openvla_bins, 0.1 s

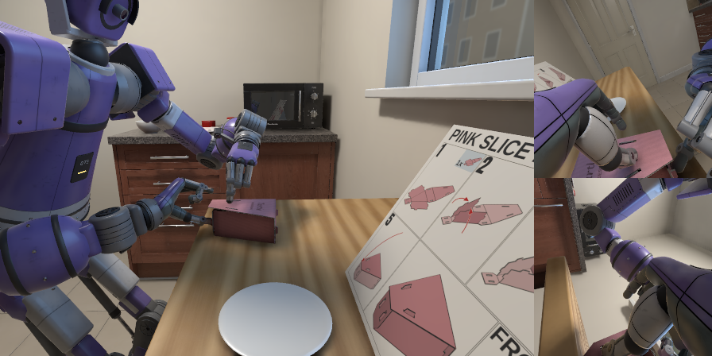R -141 64 725, 83 24 51, -11 -82 57, 46, tips 15 5 125, 15 88 125, 6 43 75, -10 40 66. L -81 42 670, -17 98 -10, -9 8 99, 17, tips 15 -25 124, 15 -69 126, 6 -44 74, -10 -40 66. Base. Camera 310, -1 -96 -26

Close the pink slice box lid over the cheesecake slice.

128 128 128 128 128 128 121 128 128 128 128 128 128 128 128 128 128 128 128 129 130 128 128 128 128 47 128 128 128 128 128 128 128 128 128 128 128 128 128 128 128
